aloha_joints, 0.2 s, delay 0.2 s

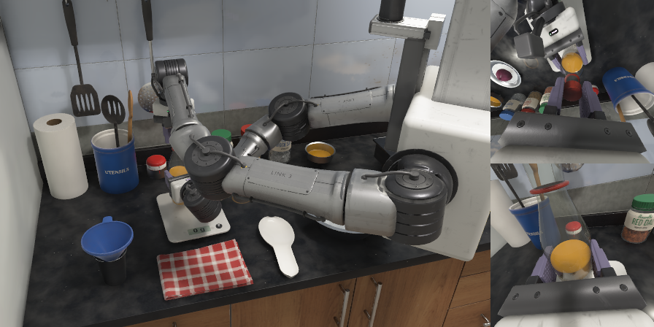R joints 79 -9 -117 61 17 -104 -61, 651 17 118, 79 -61 -10, -61 -79 1, 53. L joints 84 5 -66 57 72 -105 155, 647 22 243, 0 0 -100, 96 28 0, 28. Torso joints 367. Base. Camera 26 929 849, 36 -77 -54, -90 -43 1
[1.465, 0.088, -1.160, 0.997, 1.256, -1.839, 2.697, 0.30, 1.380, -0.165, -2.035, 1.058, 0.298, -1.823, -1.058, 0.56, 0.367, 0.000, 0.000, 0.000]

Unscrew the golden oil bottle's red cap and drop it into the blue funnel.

[1.449, 0.250, -1.175, 1.158, 1.258, -1.840, 2.649, 0.00, 1.382, -0.130, -2.036, 1.061, 0.297, -1.812, -1.054, 0.51, 0.368, 0.000, 0.000, 0.000]
